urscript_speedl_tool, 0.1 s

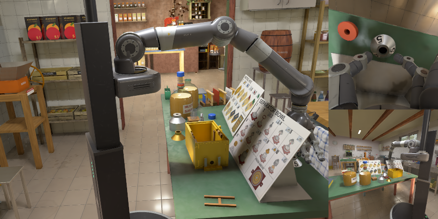R 550 558 1043, 0 100 0, 22 0 -98, 50, tips 0 -38 176, 30 123 158, 0 35 178, -30 122 159. Base. Camera 629, -1 32 95, 100 4 0

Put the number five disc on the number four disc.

speedl(in_tool([0.000, 0.000, 0.091, 0.00, 0.00, 0.00]), a=5)
rq_move(171)
set_thumb([0.000, 0.000, 0.000])
set_index([0.000, 0.000, 0.000])
set_middle([0.000, 0.000, 0.000])
set_ring([0.000, 0.000, 0.000])
set_base([0.000, 0.000, 0.00])
